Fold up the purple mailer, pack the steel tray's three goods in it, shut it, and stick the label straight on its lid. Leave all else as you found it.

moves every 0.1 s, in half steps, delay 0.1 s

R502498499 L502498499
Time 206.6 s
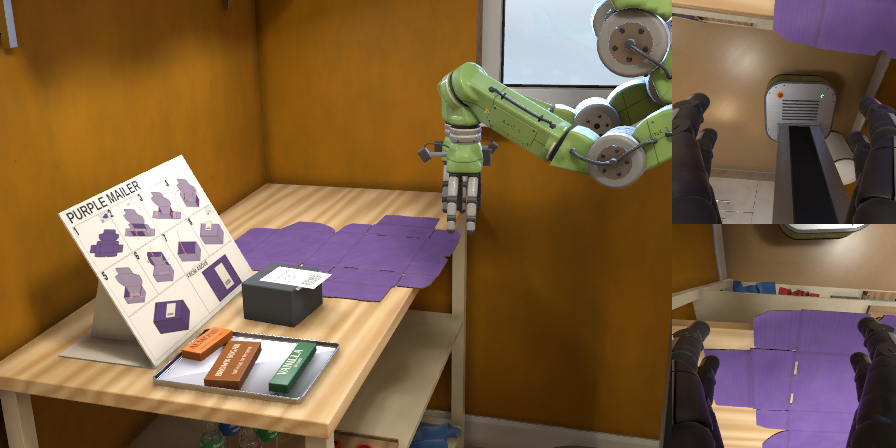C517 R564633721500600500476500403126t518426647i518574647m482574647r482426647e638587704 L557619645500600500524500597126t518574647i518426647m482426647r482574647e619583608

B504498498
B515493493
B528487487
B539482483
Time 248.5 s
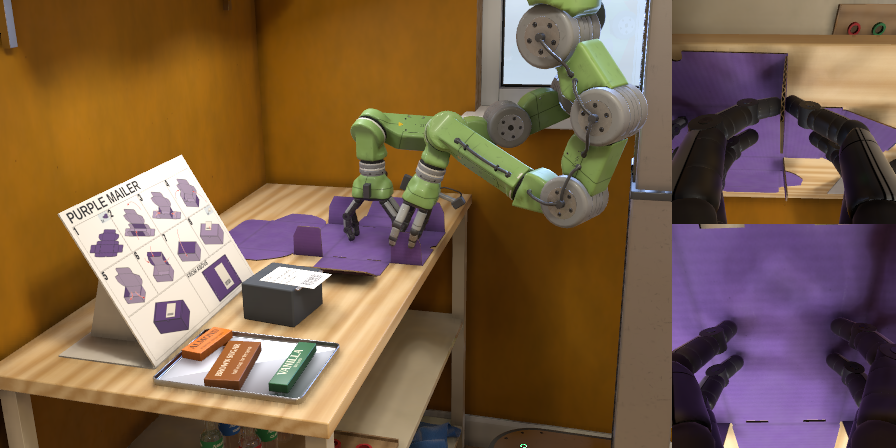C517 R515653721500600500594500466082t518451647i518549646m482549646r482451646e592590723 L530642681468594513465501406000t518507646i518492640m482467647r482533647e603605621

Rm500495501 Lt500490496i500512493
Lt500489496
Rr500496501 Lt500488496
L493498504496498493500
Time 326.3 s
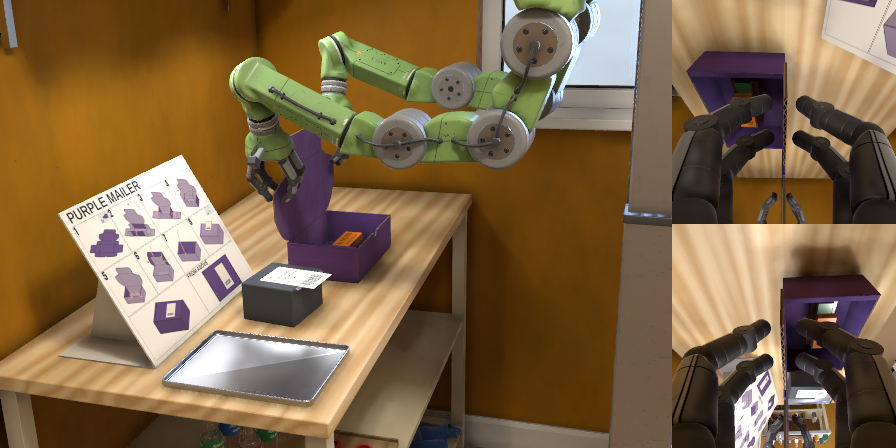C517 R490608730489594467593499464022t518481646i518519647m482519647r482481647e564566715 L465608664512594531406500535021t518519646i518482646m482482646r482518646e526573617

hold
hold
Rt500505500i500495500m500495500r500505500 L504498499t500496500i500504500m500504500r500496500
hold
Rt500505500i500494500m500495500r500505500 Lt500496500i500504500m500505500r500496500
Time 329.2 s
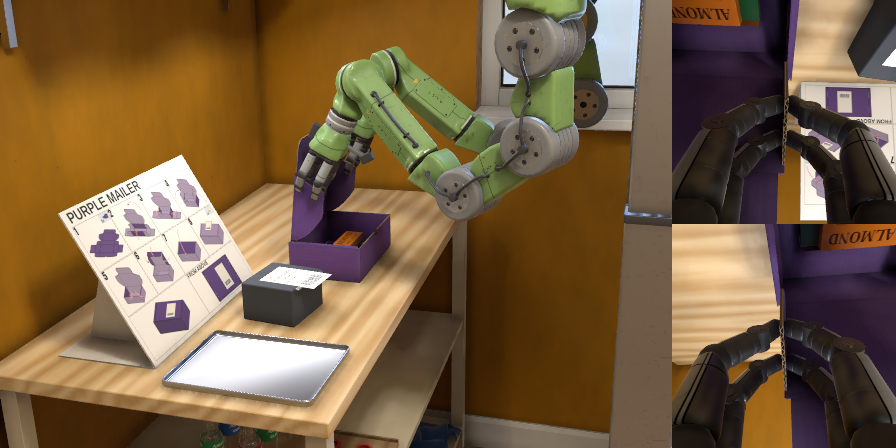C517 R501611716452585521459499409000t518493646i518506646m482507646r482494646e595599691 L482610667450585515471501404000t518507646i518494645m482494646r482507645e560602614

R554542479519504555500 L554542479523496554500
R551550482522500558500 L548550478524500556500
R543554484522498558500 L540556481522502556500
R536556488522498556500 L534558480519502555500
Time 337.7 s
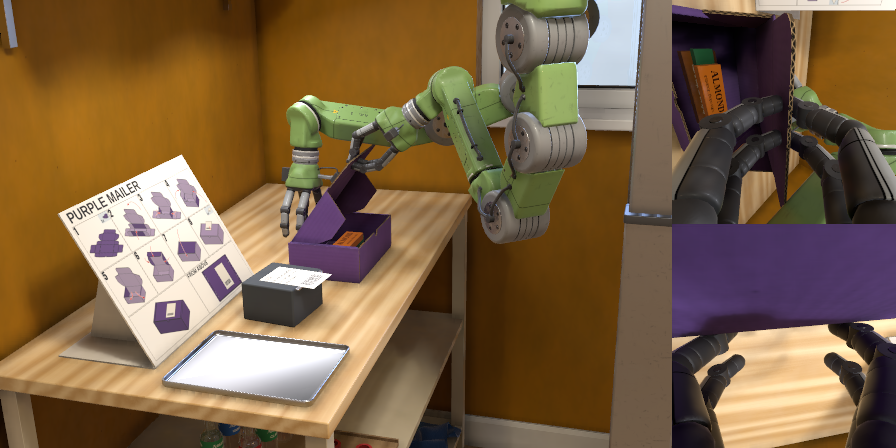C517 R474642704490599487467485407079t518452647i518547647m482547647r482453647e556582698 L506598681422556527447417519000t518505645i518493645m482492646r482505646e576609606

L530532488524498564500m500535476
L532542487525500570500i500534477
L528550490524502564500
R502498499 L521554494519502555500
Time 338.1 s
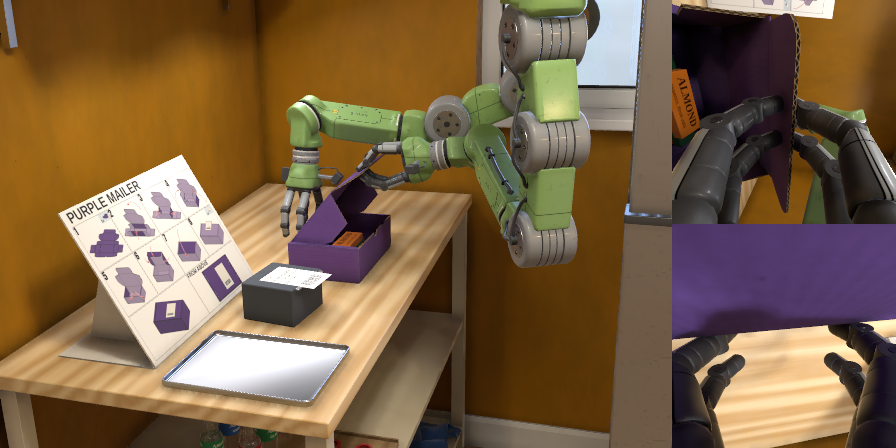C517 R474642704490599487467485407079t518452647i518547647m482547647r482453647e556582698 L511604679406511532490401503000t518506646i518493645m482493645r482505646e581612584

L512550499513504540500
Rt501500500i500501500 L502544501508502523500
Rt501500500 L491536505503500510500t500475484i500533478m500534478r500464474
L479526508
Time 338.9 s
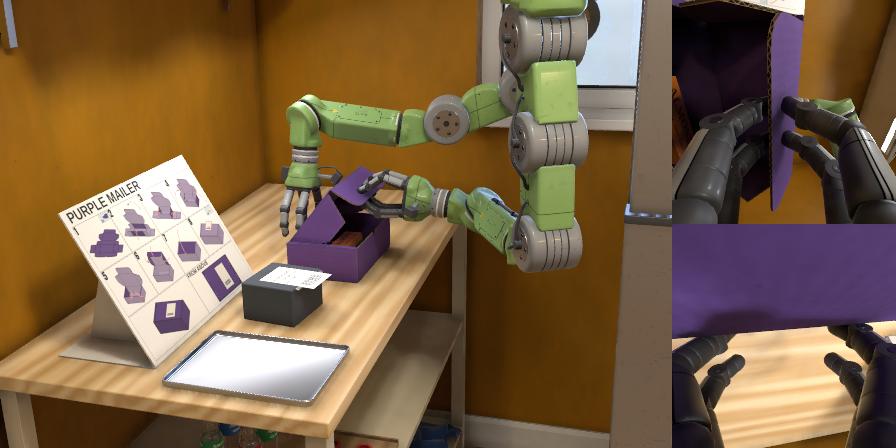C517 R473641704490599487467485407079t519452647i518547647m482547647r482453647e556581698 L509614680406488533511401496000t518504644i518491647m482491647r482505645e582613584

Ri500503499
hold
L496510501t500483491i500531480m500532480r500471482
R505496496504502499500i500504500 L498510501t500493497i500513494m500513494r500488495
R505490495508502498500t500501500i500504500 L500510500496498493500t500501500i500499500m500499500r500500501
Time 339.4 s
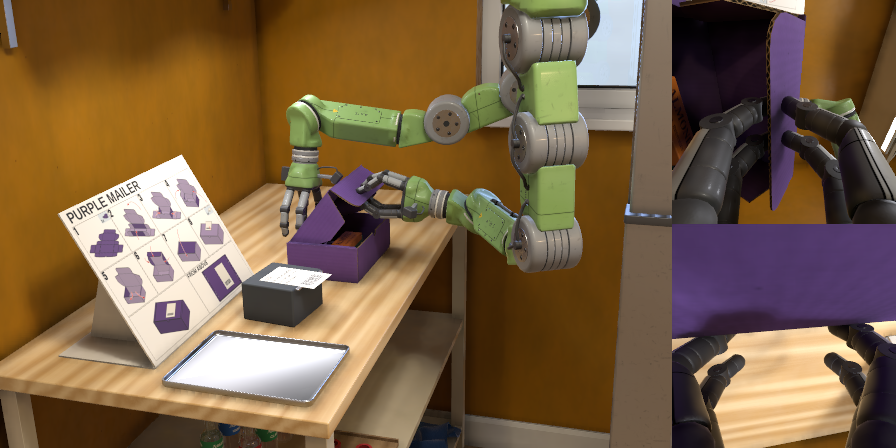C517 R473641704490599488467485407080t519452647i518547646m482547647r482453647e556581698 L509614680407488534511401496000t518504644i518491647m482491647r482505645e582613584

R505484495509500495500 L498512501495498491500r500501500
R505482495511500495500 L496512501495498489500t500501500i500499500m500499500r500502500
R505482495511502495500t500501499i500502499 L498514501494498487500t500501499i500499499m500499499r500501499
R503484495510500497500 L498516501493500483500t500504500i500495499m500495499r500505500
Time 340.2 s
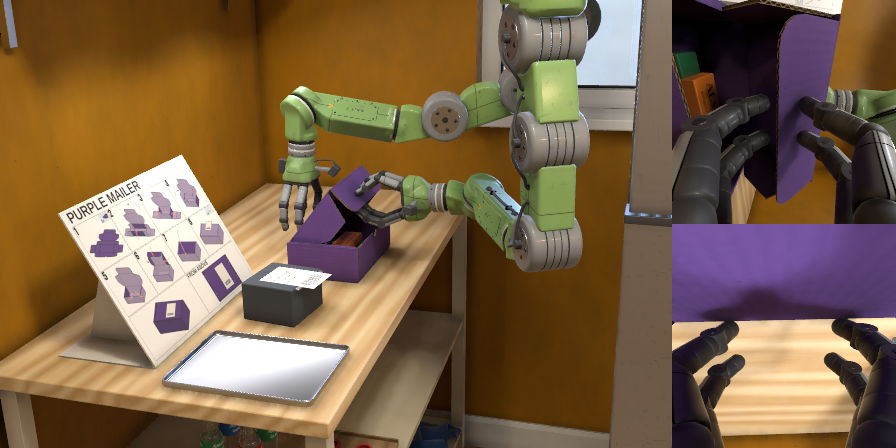C517 R474636703495600501466500406082t519453646i518550646m482547647r482453647e554579694 L508619680406511533489401503029t518523646i518478646m482478646r482524646e582612584

R519480493t500499501 L507514496487498468500t500505500i500502500m500502500r500502500
R525476491 L510512497487500466500t500493499i500509498m500509498r500489498
R526474491i500499501 L510510497487500466500t500490499r500485498
R526478489i500498501 L512510497487500468500t500490499i500508498m500508498r500483498
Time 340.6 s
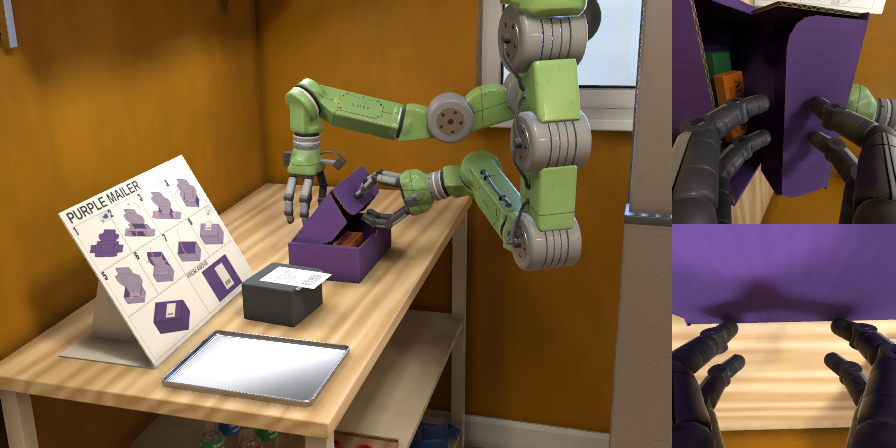C517 R478631702495600502466500406082t519452647i518549646m482547647r482453647e556579693 L510622680411534531468406512028t518525646i518481646m482482645r482529646e582612585

R525484491 L513520496491500475500t500493499i500506498m500506498r500487498
R523490494 L515532494493500483500t500502502i500492502m500492502r500502502
R521496492 L515540494t500505502
R519500493 L515542494t500506502
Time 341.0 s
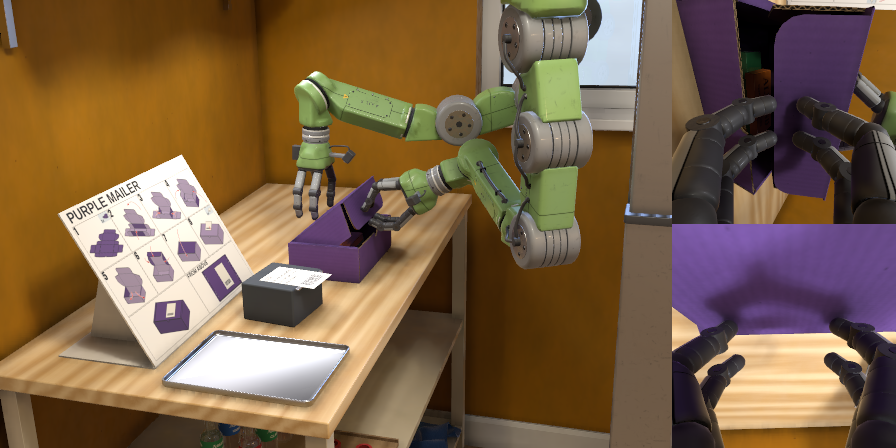C517 R482628700495600501466499406081t519452647i518548647m482547647r482453647e561581693 L514627679418549529454413516021t518520645i518483645m482483645r482519645e582612587

R517504493i500499500 L511542495t500504502
R515508494 L509538495t500503501i500499500
R513508494 L507532496
R510510497 L505526496
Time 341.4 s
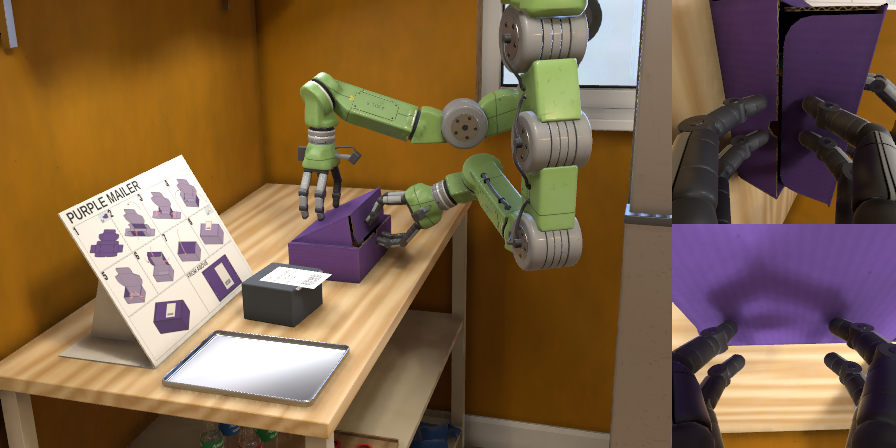C517 R486629699495600501466499406080t519452647i518547647m482547647r482453647e564583692 L516636678418549529454413517030t518524647i518477646m482477646r482523647e582612584

R506508498 L504514499
L502506499499500498500t501502501
R504504499
hold
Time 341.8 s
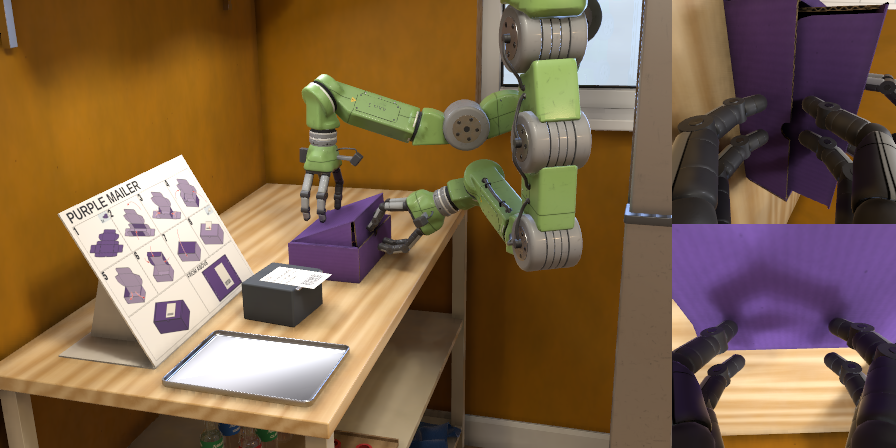C517 R486629699495600501466499406080t519452647i518547647m482547647r482453647e564583692 L517638678418549529454413517030t518523647i518477646m482477646r482523647e582612584

Rt500501499 L501498498t500505501i500498500m500497500r500502500
R504504499 L511482487499500498500t500511501i500493500m500493500r500507500
R506506498i500500501 L521462471498500494500t500512501m500493500
R508510498i500501500 L506458440494500485500t500507500
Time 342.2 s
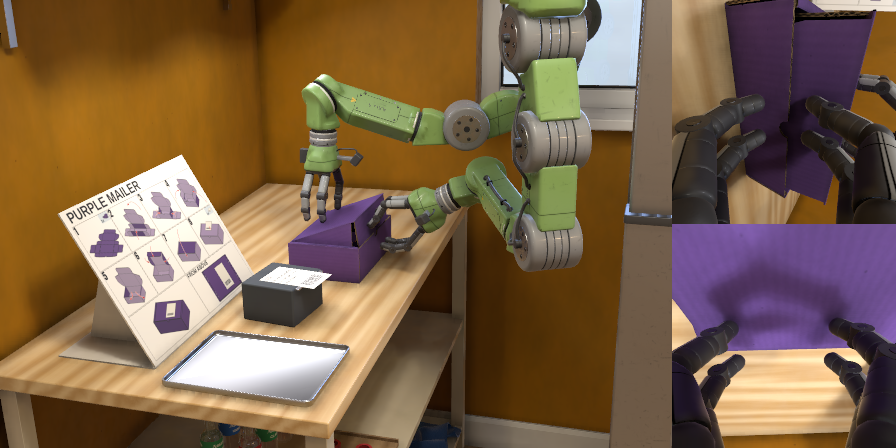C517 R486629699495600501466499406079t519453646i518548646m482547647r482453647e564583692 L518635676419550529453414517040t519530647i518473647m482473647r482527647e582612583

R512514497t500499501 L481464408490500478500t500499499
R515518494 L464468394490498472500t500497499
R517518493 L460472391490498472500
R515518496i500500501 L454476394488500472500
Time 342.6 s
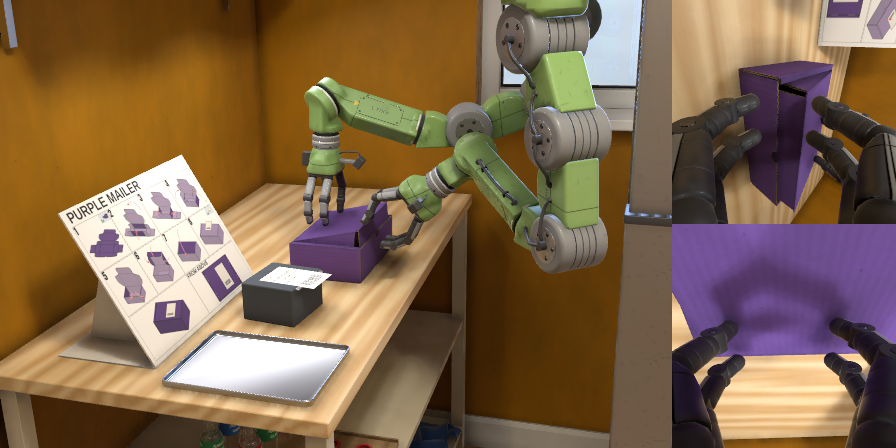C517 R488632698495600501466500406080t518452647i518548646m482547647r482453647e567585691 L513627653431568525436426523044t519531647i518470647m482470647r482530647e592608573

R516518498 L449480396488502472500t500499500
R514516498 L440490402489504474500
R512514499 L433498406487508477500
R510512497 L426504406487510477500
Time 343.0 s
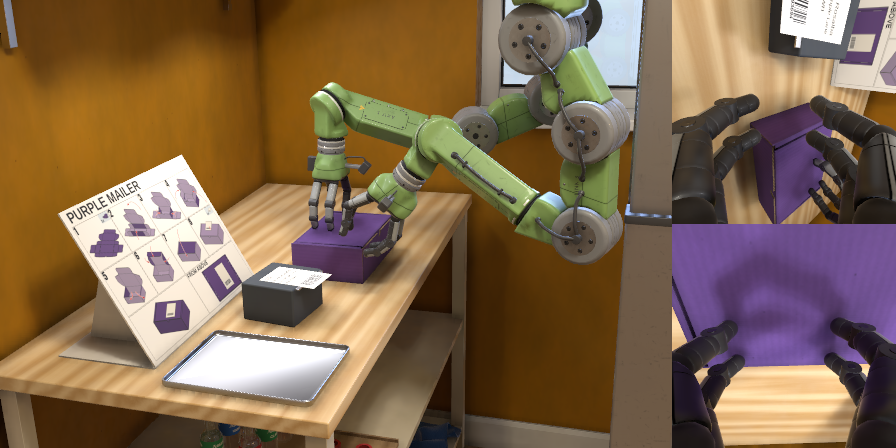C517 R491634697495600501466499406082t519452647i518549647m482547647r482453647e569587691 L501625631447582522424442531044t519530647i518470647m482470647r482530647e597608587

R508508498 L425506409487510477500
L436504426490508480500
R506506498 L454502444492504486500
Ri500498501 L477502469494502493500
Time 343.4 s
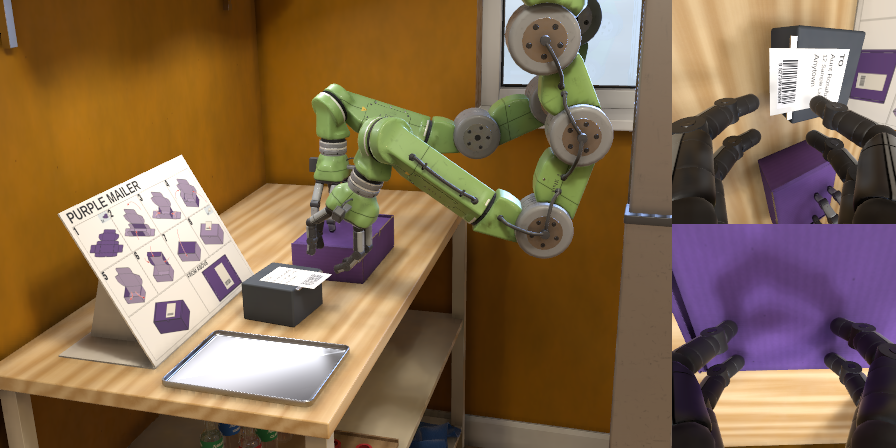C517 R491634697495600501466499406081t519451647i518549647m482547647r482452647e570588691 L489627616460589520420455539044t519530647i518470647m482470647r482530647e583608595

hold
L502498499
Ri500499500
L500500500
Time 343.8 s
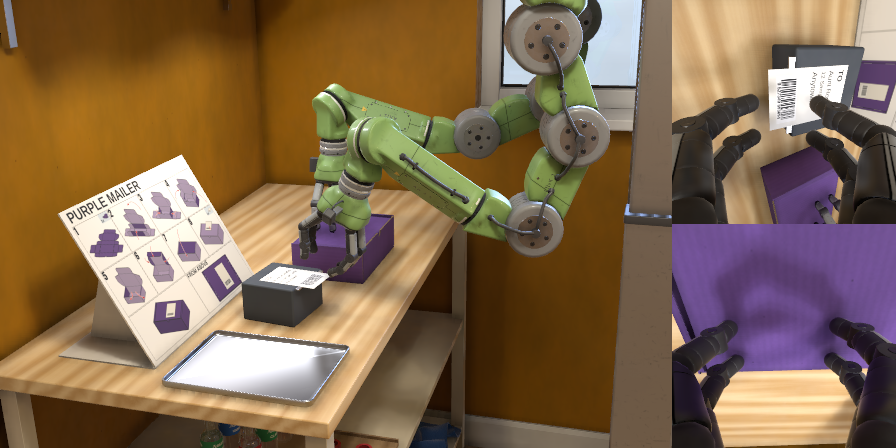C517 R491634697495600501466499406081t519452647i518548647m482547647r482452647e570588691 L487627613461590519419457540044t519530647i518470647m482470647r482530647e578608596

L496508501
L492518502
L488530501
L488538501
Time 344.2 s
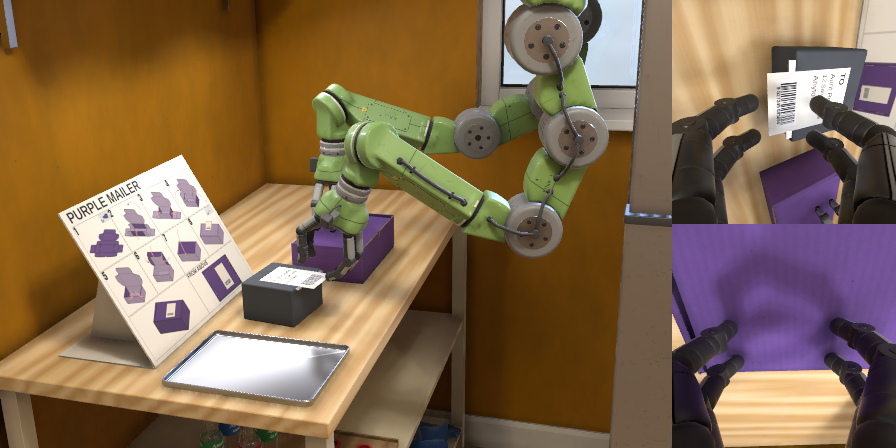C517 R491634697495600501466499406081t519452647i518548647m482547647r482452647e570588691 L485631614462590519419457540044t519530647i518470647m482470647r482530647e578609596

Ri500498500 L492532502
L498524501
Rr500500499 L502514499
hold
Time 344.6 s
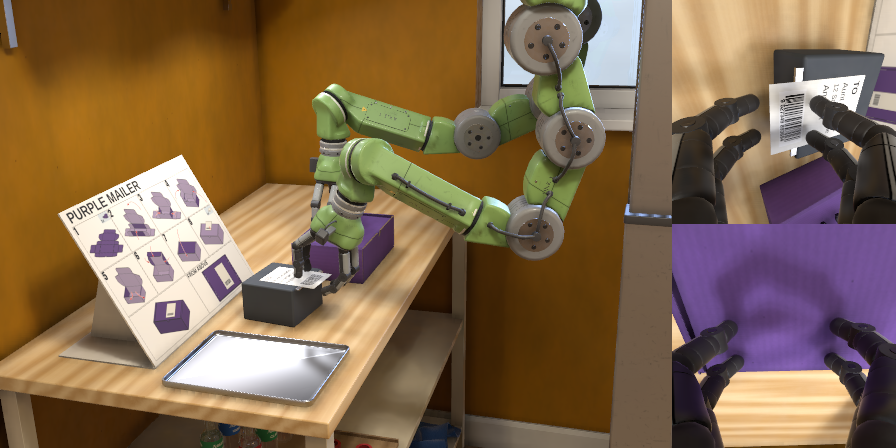C517 R491634697495600501466500406081t519452647i518548646m482547647r482452647e570588691 L484637614462590519419457540044t519530647i518470647m482470647r482530647e579609595

hold
Rt500501499r500500501 L502498501
Rr500500501
L502498501
Rm500501499
L502498501
Ri500498501
hold
Rm500500501
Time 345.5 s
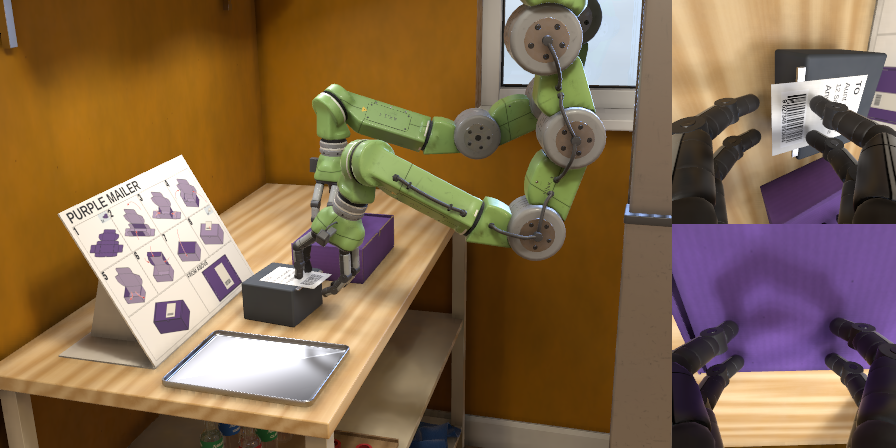C517 R491634697495600501466499406080t519453646i518548647m482548646r482452647e570588691 L484637614461590519419457540044t519530647i518470647m482470647r482530647e579609595

Rt500505500i500494500m500494500r500505500 Lt500495500i500505500m500505500r500495500
R502506501502500499500i500495500m500494500
Rm500495500 Lt500495500i500505500m500505500r500495500
Rt500505500i500495500m500495500r500505500 Lt500495500i500505500m500505500r500495500
Ri500494500m500495500r500505500 Lt500495500i500505500m500505500r500495500
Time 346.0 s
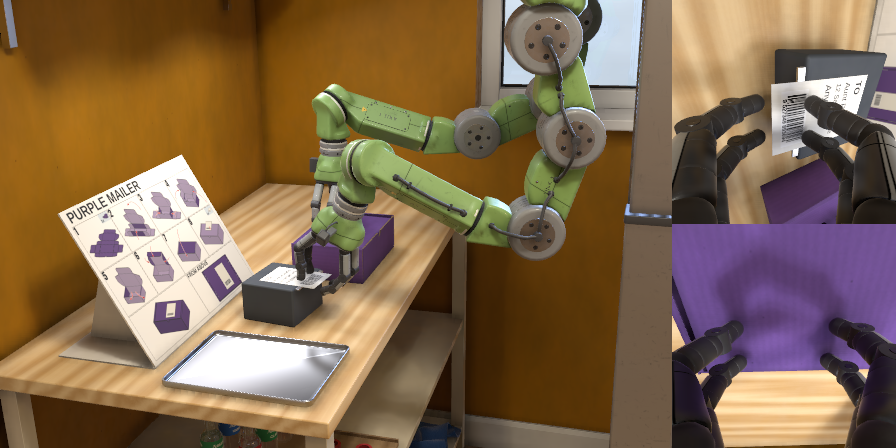C517 R491634696495600501466500406073t519458646i518547646m482542646r482455646e570588691 L484637614461590519419457540032t519524647i518476646m482476647r482524647e579609595

Rt500505500m500495500r500505500 Lt500495500i500505500m500505500r500495500
Rt500505500m500495500r500505500 Lt500495500i500505500m500505500r500495500
Rm500495500r500505500 Lt500495500i500505500m500505500r500495500
Rt500504500m500495500r500505500 Lt500495500i500505500m500505500r500495500
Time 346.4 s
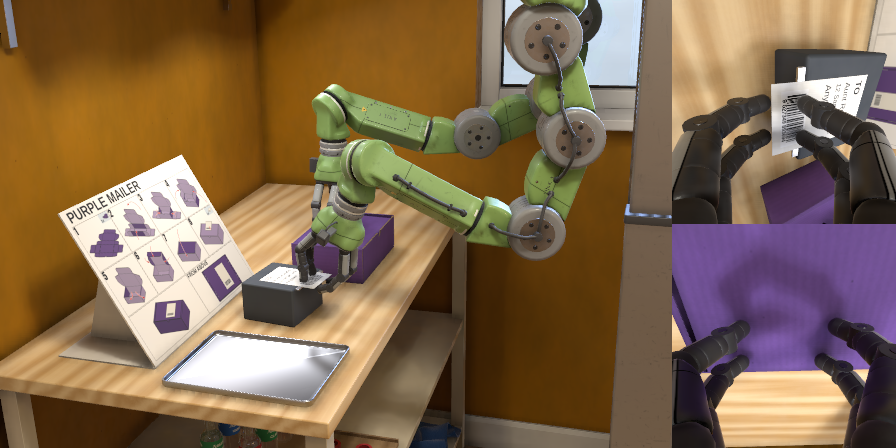C517 R491634697495600501466500406066t519464646i518547646m482536646r482458646e570588691 L484637614461590519419457540019t519517647i518482647m482482647r482519647e579609595

Rt500504500m500495500r500505500 Lt500495500i500505500m500505500r500494500
Rt500504500m500495500r500505500 Lt500495500i500505500m500502500
Rt500504500i500494500m500495500r500505500 Lt500495500i500500499m500500499r500493499
Rt500504500m500495500r500505500 Lt500495500r500492499
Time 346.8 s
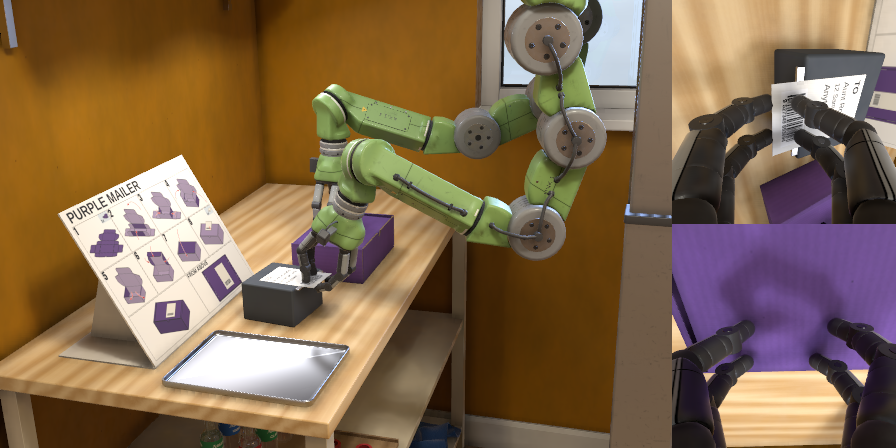C517 R492634697495600502466500406063t519468646i518546646m482531646r482462646e570588691 L484636614461590519419457540013t519513647i518484647m482483647r482518648e579609595

Rt500504500i500499500m500495500r500505500 Lt500494500r500492499
Rt500504500m500495500r500505500 Lt500493499r500492499
Rt500504500i500501501m500495500r500505500 Lt500496498i500503499m500503499r500494497
Rt500504500m500495500r500505500 Lt500493496i500510497m500509497r500489495
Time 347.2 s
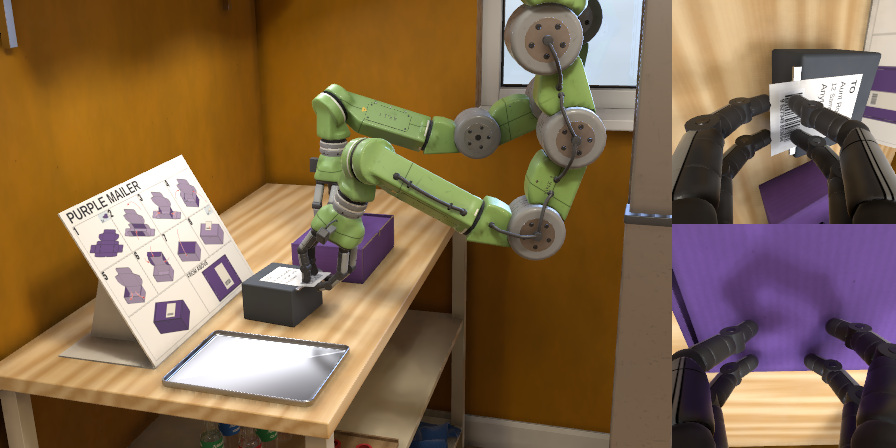C517 R492634697495600502466500406058t519471646i518545646m482526646r482468646e570588691 L484636614460590519420456540012t519510648i518482647m482482646r482514648e579609595

Rt500504500m500495500r500505500
Rt500504500m500495500r500505500
Rt500504500m500496500r500505500 Lm500507498
Rt500504500m500495500r500505500 Lt500493497i500509497m500508497r500489496
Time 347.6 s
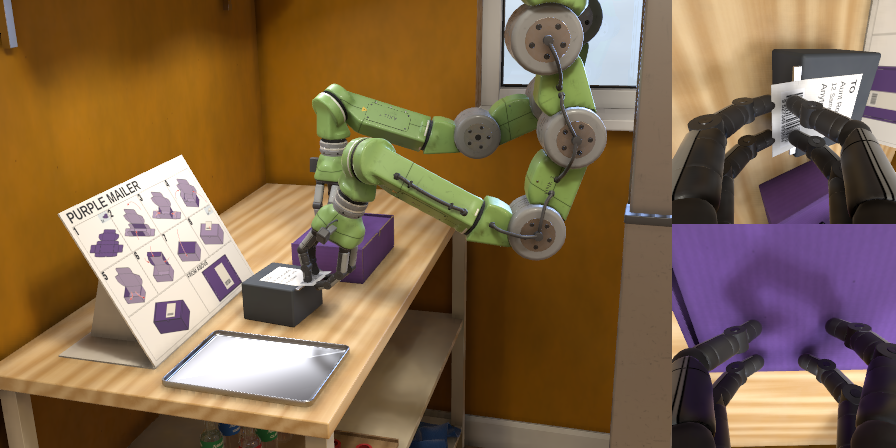C517 R492634697495600502466500406055t519474646i518545646m482520646r482473646e570588691 L484636614460590519420456540007t519509646i518485646m482485646r482512646e579609595

R502506499t500505500m500495500r500505500 Lt500492497i500509496m500509497r500488495
Rr500504500 Li500510496m500510497r500487495
Rt500505500m500495500r500505500 Lt500491496i500511496m500510496r500485494
Rt500505500m500495500r500504500 Lt500490496i500511496m500510496r500485494
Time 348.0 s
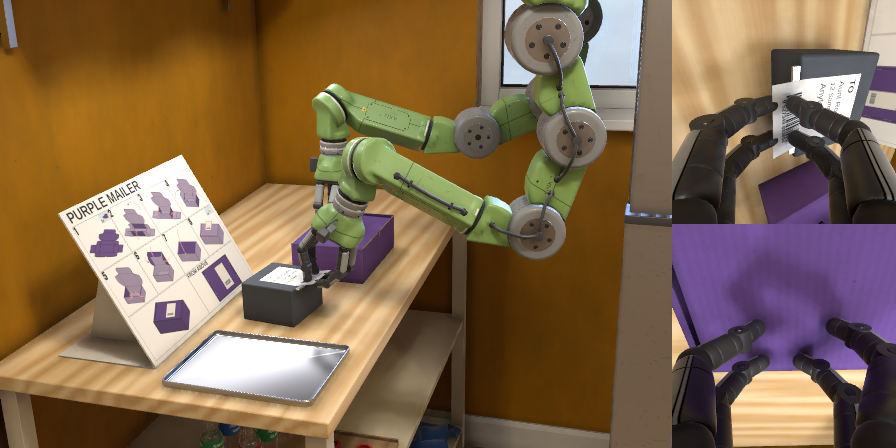C517 R492634697495600502466500406052t519477647i518545646m482515646r482479646e570588691 L484635614460590519420456540004t519508646i518488645m482488645r482512646e579609595

Rt500505500m500495500r500504500 Lt500489495i500512495m500511495r500483493
Rt500506500r500504500
Rr500504500
Rt500506499r500504500
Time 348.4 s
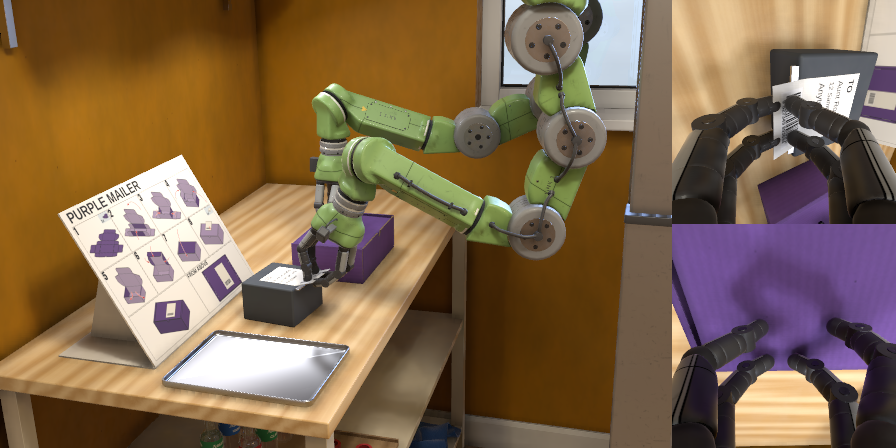C517 R492634697496600502466501406050t519480647i518546647m482510646r482484646e570587691 L484635614460590519420456540002t519508646i518489644m482490644r482511646e579609595

Rt500507499r500504500
Rr500504500
Rt500505500r500504500
Rt500503500i500499500r500501500
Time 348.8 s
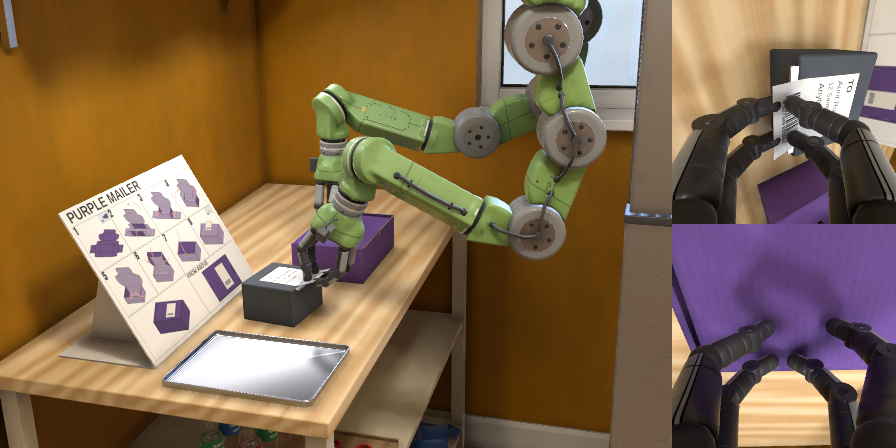C517 R492634697495600502466500406043t519486647i518545646m482510646r482488646e570587691 L484635614460590519420456540002t519508646i518489644m482490644r482511646e579609595

Rt500504499i500492500m500493498r500506498
Rt500509496i500484499m500487495r500512495
Rt500512495i500479498m500484493r500515493
Ri500481498m500488494r500513494
Rt500505498i500486498r500514494
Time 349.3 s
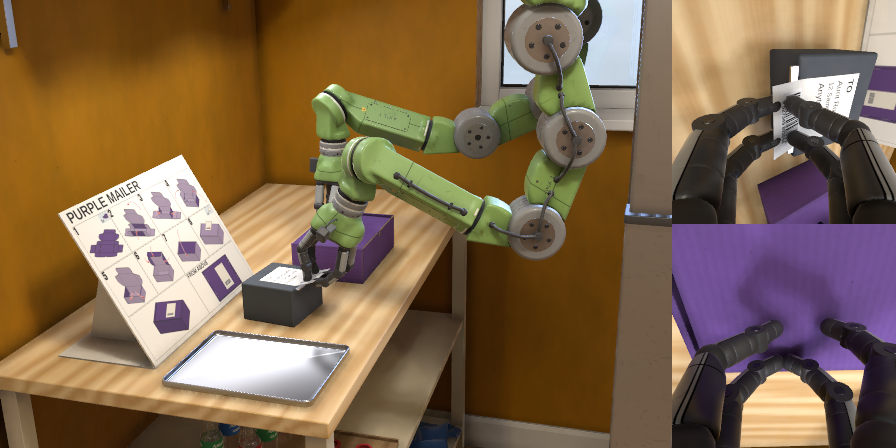C517 R492634696495600501466500406026t519494643i518536646m482505645r482493645e570588691 L484635614460590519420455540002t519508646i518489644m482490644r482511646e579609595

Rt500503499i500492499
Rt500503500
Ri500497500
R502498499500500500500i500498500 L502500499500500500500
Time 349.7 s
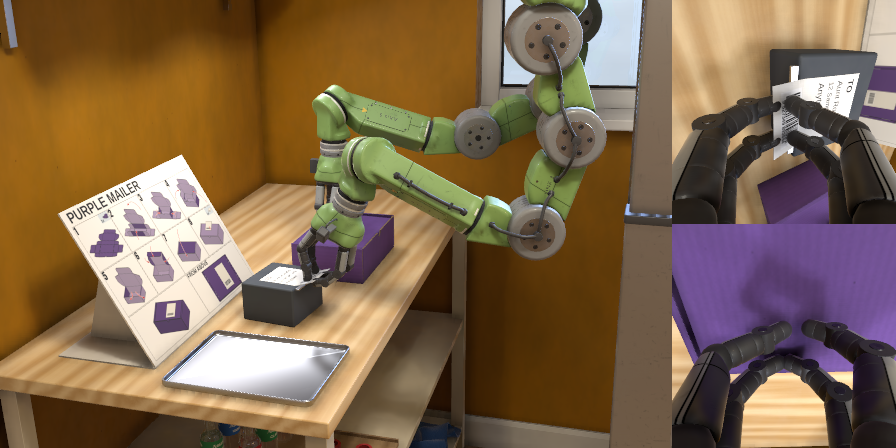C517 R492635697495600502466500406006t519501642i518522644m482505645r482494645e570588690 L484635614460590519420456540002t519508646i518489644m482490644r482511646e579609595

Ri500498500 Li500510496m500509497
Ri500498500m500489494r500512494
hold
Rm500490494r500511494
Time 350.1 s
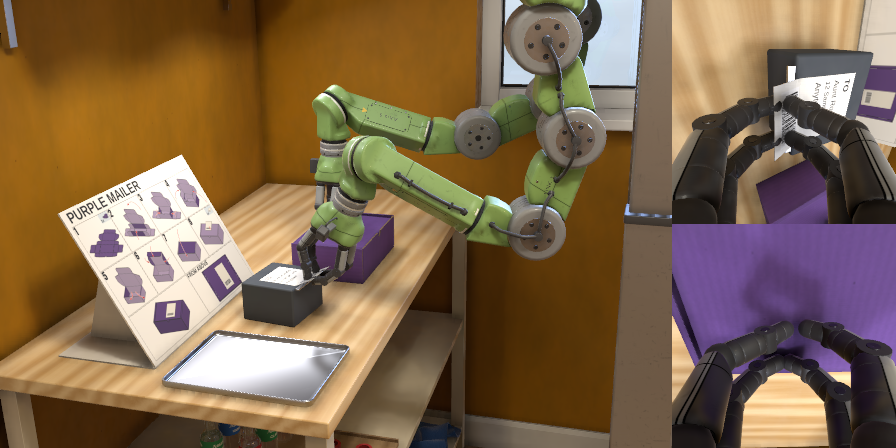C517 R492635697495600502466500406003t519501642i518520644m482505645r482494645e570588691 L483634614459589519420455540000t519506645i518490644m482490644r482508645e579609595

R502496499 L505504496
R502480499t500489505i500503503m500507502r500494502 L512500492498500494500
R502466501500492500500i500500503m500507502r500493502 L522492488498500492500
R503462512502470499500 L538476479498498492500
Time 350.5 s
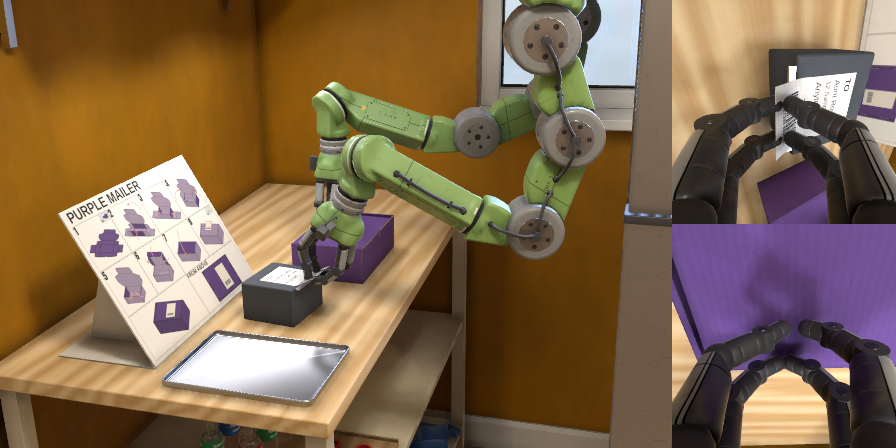C517 R491632697495600501467500406010t519496645i518521646m482508645r482492645e570587691 L484634614461590519420456540000t519506645i518491645m482491645r482507645e579609595

R508468523502450499500i500496500m500503501r500497501 L547460475t500494497i500510494m500508495r500492496
R510478528501440498500i500495500 L544448480499500498500
R508490529501436498500i500495500m500499500r500501500 L535442484i500510495r500495498
R506496529501436498500i500495500r500501500 L526438489
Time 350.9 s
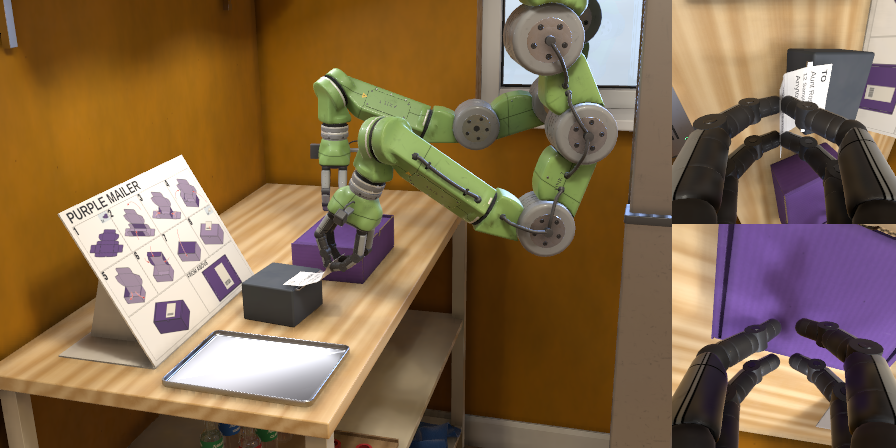C517 R493626702496600501510501401010t519490647i518517647m482512647r482488646e570582693 L494623609462591519418458540000t519503644i518491644m482491644r482503643e583607595

R506496529501436498500i500495500 L519434493
R508494529502436499500i500495500r500501500 L511426503501498504500
R508494529502436499500 L505428519505496511500
R510494528502434499500m500499500r500501500 L506452546511492526500
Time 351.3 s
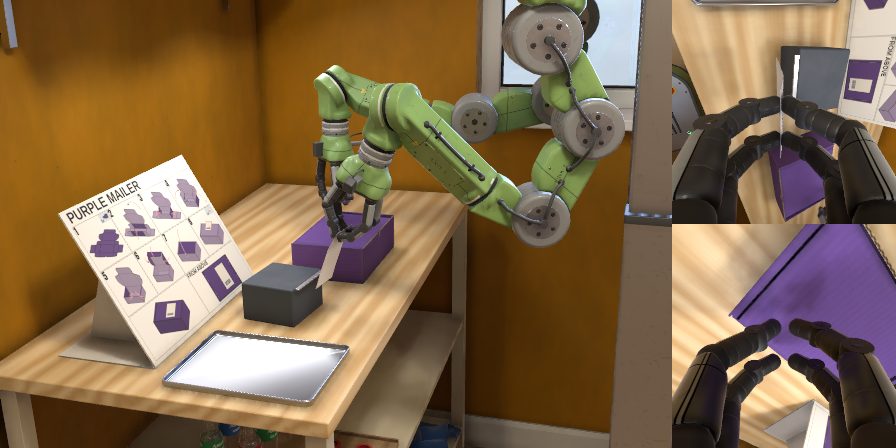C517 R494626709497600500555502417005t519490647i518511647m482511646r482489646e570579695 L496608610459589519419454538000t519503644i518491644m482491644r482504643e580603595

R510494528502434499500 L510478574515486539500
R508496529501436498500 L511494601517486541500e584520465
R507494527501440498500 L513504617518492536500e568496444
R506494521502450499500 L517512622514496529500e526496445
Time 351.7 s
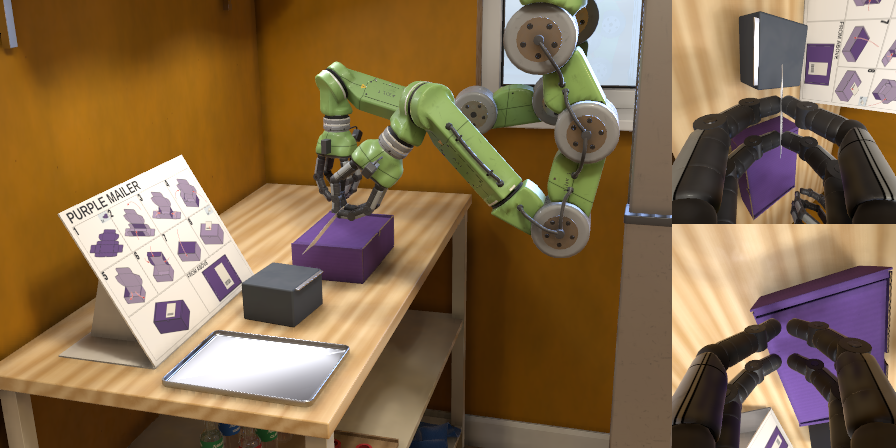C517 R495625715499600500587501452004t519490647i518510647m482510646r482490646e570576698 L497606630434572523432431525000t519503644i518491644m482491644r482504643e593607589

R506498513502464499500 L519518623510500522500e484506463
R502498508502482499500 L517520622509502516500t500496498m500509496r500496499e460512490
L515522622508502514500e456512512
L517522624506502515500
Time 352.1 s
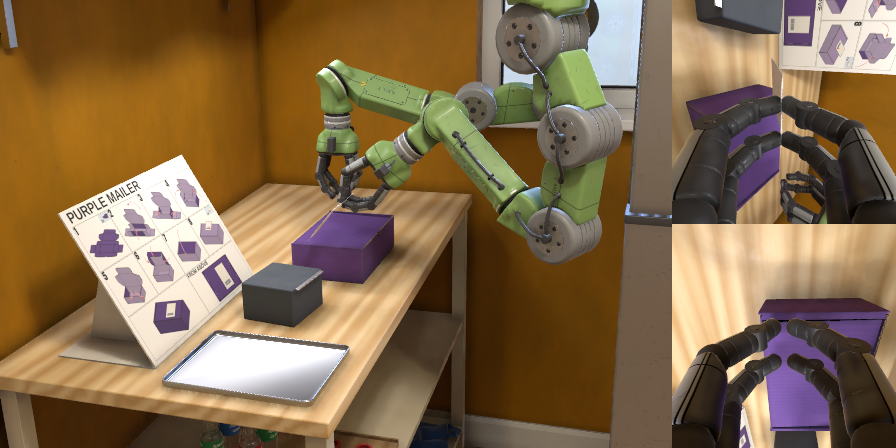C517 R496624717499600501594501467004t519490647i518510647m482510646r482490646e570575699 L499609653426562526441422521000t519503644i518491644m482492644r482504644e589608585

L519522623506502515500
L519522621506500515500
L518522617506500515500
L514518596505502511500
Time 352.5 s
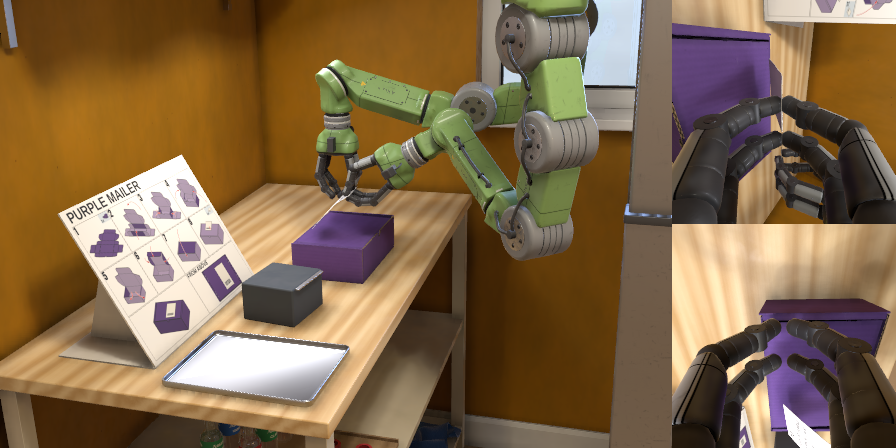C517 R496624717499600501594501467004t519490647i518510647m482510646r482490646e570575698 L502614679419552528450415517000t519504644i518492644m482492643r482505644e580610594

L510512566504502507500
L505504532
L502502508501502502500
hold
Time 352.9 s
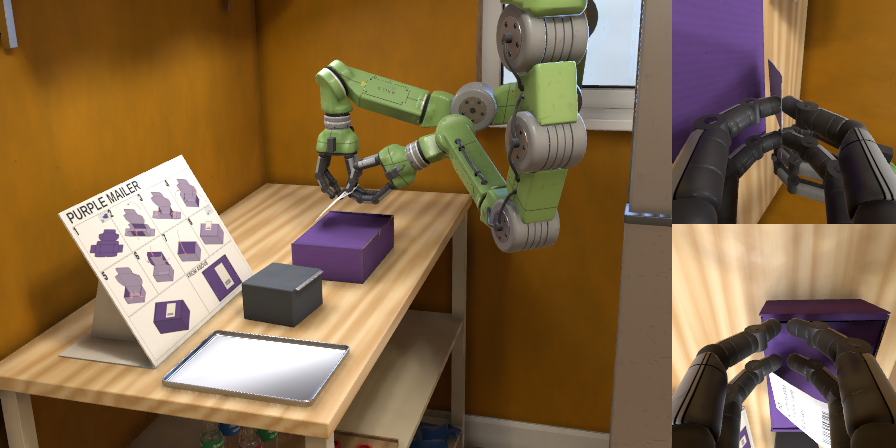C517 R496624717499600500594501467004t519490647i518510647m482510646r482490646e570575698 L504616692417548529455412516000t519504644i518492644m482492643r482505644e577611604

hold
hold
hold
L501500498
L501500496
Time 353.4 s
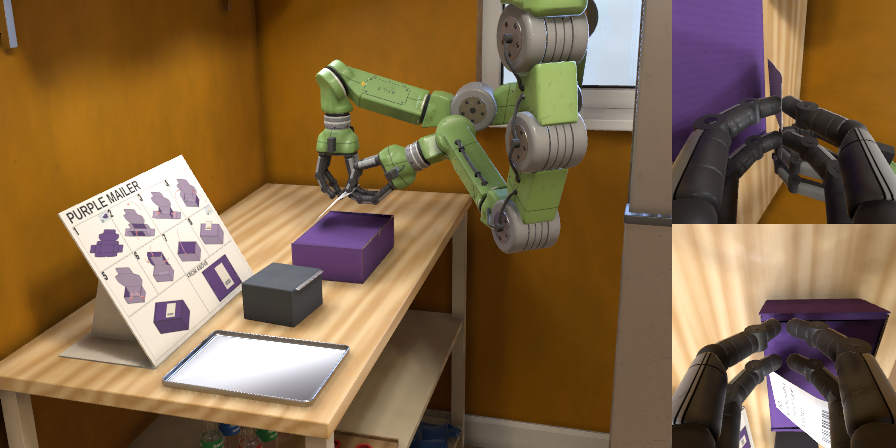C517 R496624717499600500594501467004t519490647i518510647m482510646r482490646e570575698 L504616692417548530455412516000t519504644i518492644m482492643r482505644e577611603

hold
hold
L501500498
L499508496500506500500
L498518492500510500500
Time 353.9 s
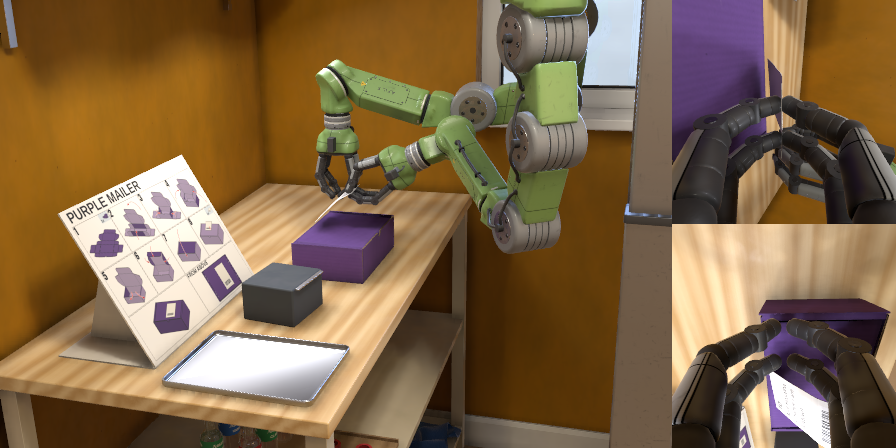C517 R496624717499600501594501467004t519490647i518510647m482510646r482490646e570575698 L503616691417548530455412516000t519504644i518492644m482492643r482505644e578611602

L501528489502512499500
R500500494 L507534488502512501500
R497500480 L515534488501508502500
R492502463 L520530490
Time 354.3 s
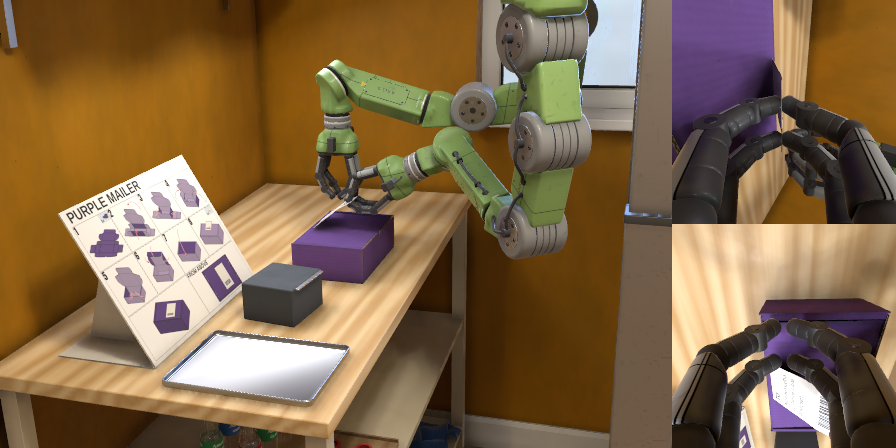C517 R496625716499600500594501467004t519490647i518510647m482510646r482490646e570575698 L504623689420547537457412519000t519504644i518492643m482492643r482505644e580611595

R488504447 L519524493500502500500
R485506440 L515518494
R482506436 L509508495
R484510440
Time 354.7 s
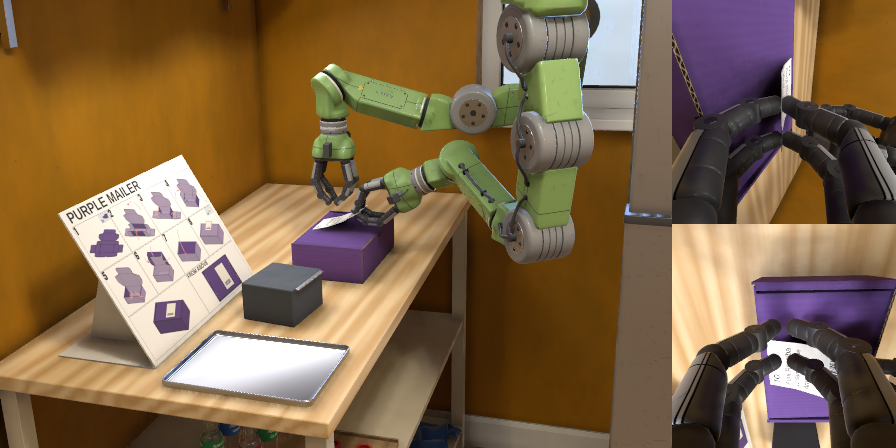C517 R493626705499600501594501467004t519490647i518510647m482510646r482490646e568576693 L507628688420547538457412520000t519504644i518492643m482492643r482505644e581612592

R490518455
R496524472
R501528487499502502500 Lt500496499i500510495
R503530495
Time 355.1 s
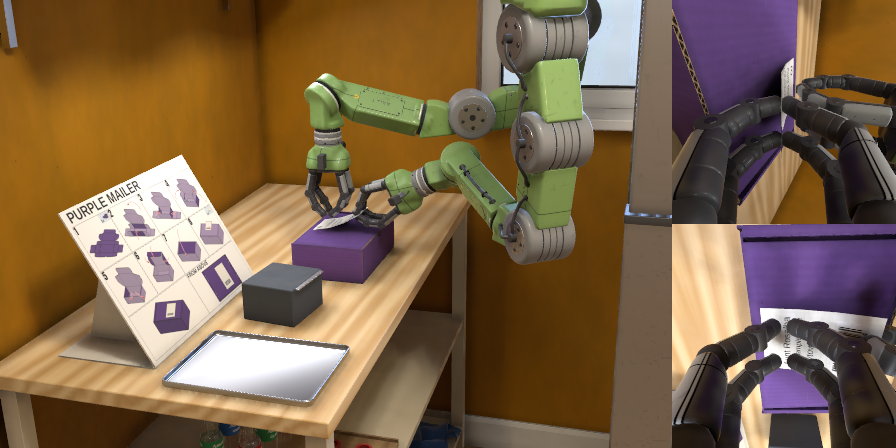C517 R490630697499600501594501467004t519490647i518510647m482510646r482490646e567578691 L507628688421547538457412520000t519504644i518492643m482492643r482505644e581612592

R504530499
R502528499
hold
R504520501t500498501
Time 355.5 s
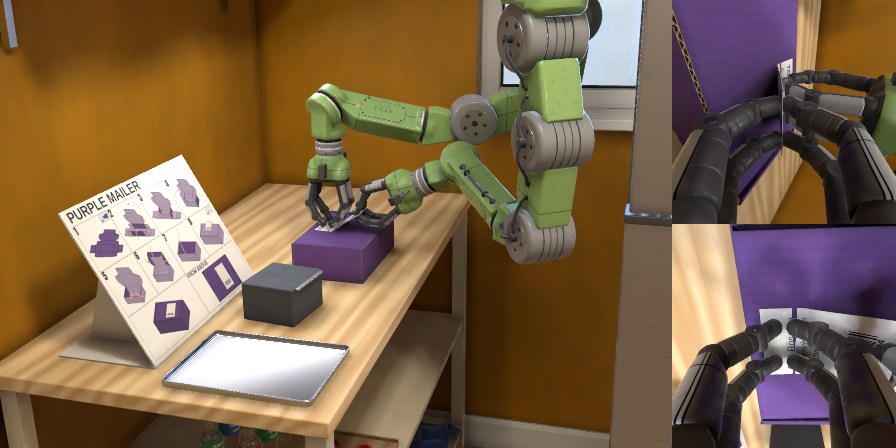C517 R490634696498600500594502466003t519492646i518511646m482510646r482491646e568580691 L508628688421547538457412520000t519504645i518492644m482492643r482505644e581612592

Rm500500501r500499501 Lr500494497
Rt500497501i500499501 Lm500507496
Lt500496498i500508496m500505497r500496498
Lt500499499i500503499m500502499r500498499
